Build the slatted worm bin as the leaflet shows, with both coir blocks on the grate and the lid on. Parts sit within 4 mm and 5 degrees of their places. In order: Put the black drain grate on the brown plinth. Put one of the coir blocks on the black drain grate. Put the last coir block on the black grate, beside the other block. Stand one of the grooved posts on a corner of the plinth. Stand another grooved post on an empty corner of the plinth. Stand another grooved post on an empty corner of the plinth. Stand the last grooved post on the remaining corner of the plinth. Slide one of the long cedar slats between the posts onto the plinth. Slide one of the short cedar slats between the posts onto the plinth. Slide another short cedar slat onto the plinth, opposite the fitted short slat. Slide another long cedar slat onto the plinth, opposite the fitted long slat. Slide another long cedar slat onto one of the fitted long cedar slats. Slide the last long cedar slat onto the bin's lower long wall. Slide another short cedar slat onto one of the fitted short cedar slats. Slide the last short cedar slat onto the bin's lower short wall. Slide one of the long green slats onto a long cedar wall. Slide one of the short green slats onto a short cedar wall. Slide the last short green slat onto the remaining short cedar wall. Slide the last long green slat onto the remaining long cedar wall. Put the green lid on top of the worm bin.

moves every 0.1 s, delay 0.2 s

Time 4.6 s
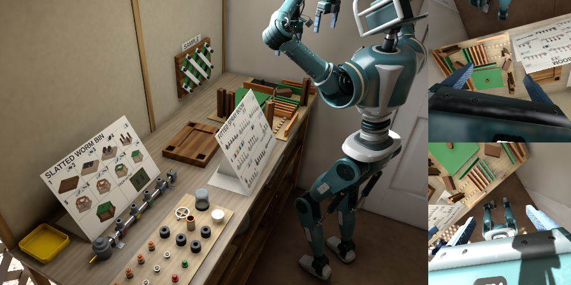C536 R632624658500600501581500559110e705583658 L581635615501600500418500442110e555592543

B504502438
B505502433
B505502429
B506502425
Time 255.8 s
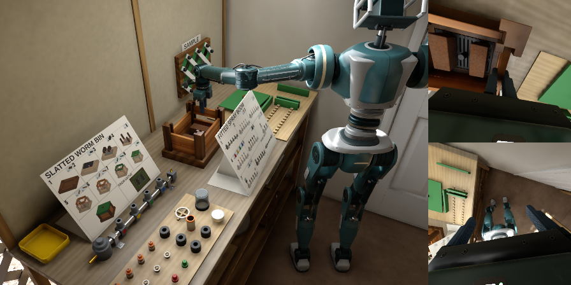C536 R684624666500600501600500501110e745581623 L484710606501600500541500591011e530637549

L500509500
L500505500
L500503500
hold
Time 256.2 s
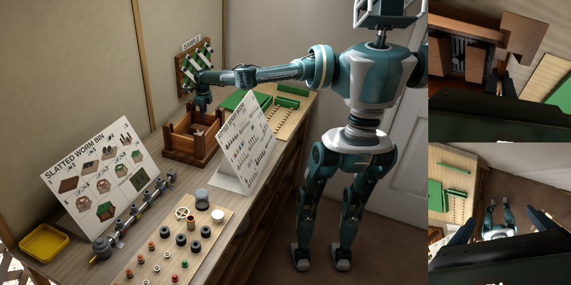C536 R684624666500600501600500501110e745581623 L484716605501600500541499591011e530637550

hold
hold
L500501500500500500510
L500501500500500500509
hold
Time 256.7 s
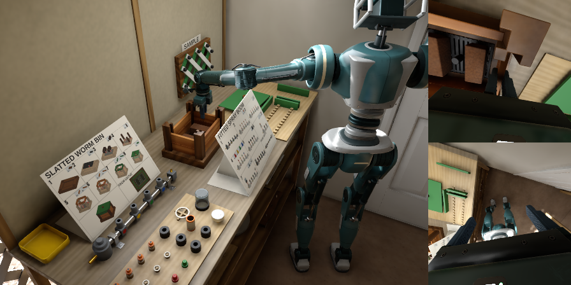C536 R684624666500600501600500501110e745581623 L484716605501600500541499591012e530637551

hold
L500494500
L500484500
L501478500e502500494
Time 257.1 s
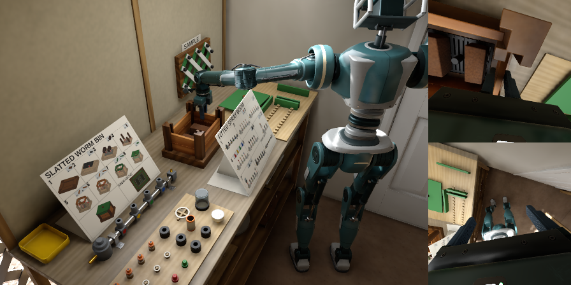C536 R684624666500600501600500501110e745582623 L484716606501600500541499591020e530637551

L502478502500501500500e503501493
L508483506500504500500
L517490513500509499500
L526497519500513499500
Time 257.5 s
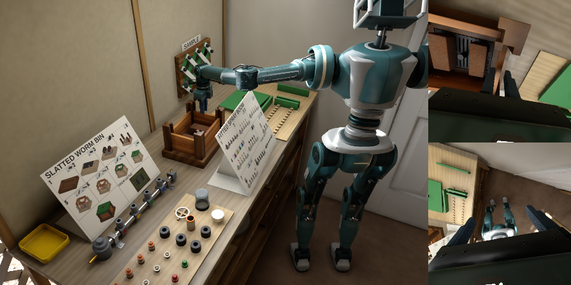C536 R684624666500600501600500501110e745582623 L485707606500600501542499591020e530637548

L532501524500516500500
L535503526500518500500
L536504527500519500500
L537505527500519500500e496503511
